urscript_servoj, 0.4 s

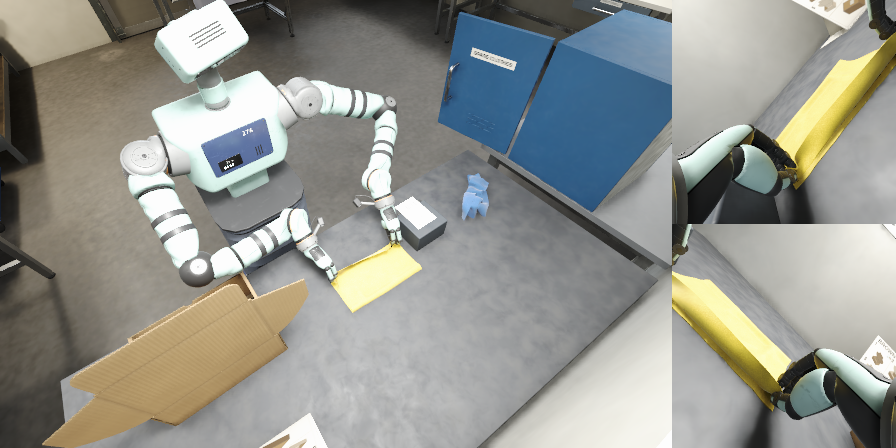R joints 63 17 -85 102 40 -111 138, 427 61 22, 28 5 -96, 96 2 28, 0, tips 14 36 102, 18 47 104, 4 45 104. L joints 12 68 -36 122 26 -52 74, 434 291 22, 24 -4 -97, -96 14 -24, 0, tips 12 -35 103, 17 -45 104, 4 -46 104. Torso joints 294. Base. Camera 884 -138 925, -54 28 -79, 54 84 -7
servoj([1.0954, 0.2885, -1.4908, 1.7843, 0.6975, -1.9337, 2.4081]) # right
rq_move(255) # right
set_thumb([0.014, 0.036, 0.102]) # right
set_index([0.018, 0.047, 0.104]) # right
set_middle([0.004, 0.045, 0.104]) # right
servoj([0.2053, 1.1903, -0.6268, 2.1297, 0.4591, -0.9001, 1.2983]) # left
rq_move(255) # left
set_thumb([0.012, -0.035, 0.103]) # left
set_index([0.017, -0.045, 0.104]) # left
set_middle([0.004, -0.046, 0.104]) # left
set_torso([0.294])
set_base([0.000, 0.000, 0.0000])

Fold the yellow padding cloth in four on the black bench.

servoj([1.1283, 0.3079, -1.4465, 1.7924, 0.7528, -1.9214, 2.3688]) # right
set_thumb([0.014, 0.039, 0.101]) # right
set_index([0.018, 0.044, 0.103]) # right
servoj([0.2692, 1.2239, -0.6338, 2.1309, 0.5549, -0.9098, 1.2730]) # left
set_thumb([0.014, -0.040, 0.101]) # left
set_index([0.017, -0.040, 0.103]) # left
set_torso([0.295])
